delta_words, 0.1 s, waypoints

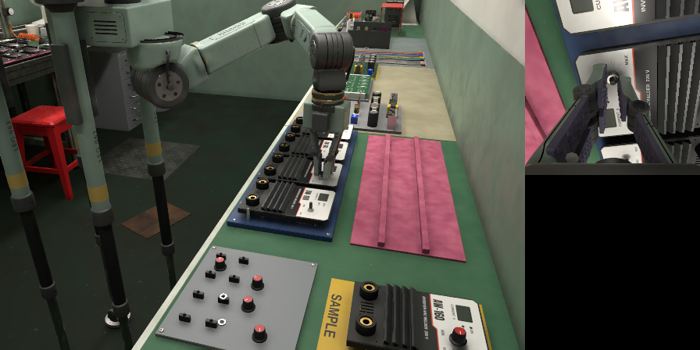R 129 406 839, 0 100 0, -91 0 42, 10. Base. Camera 1264, 0 45 89, 100 0 0

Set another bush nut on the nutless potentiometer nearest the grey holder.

R down 5 tipaway 0 close 1 B500500500
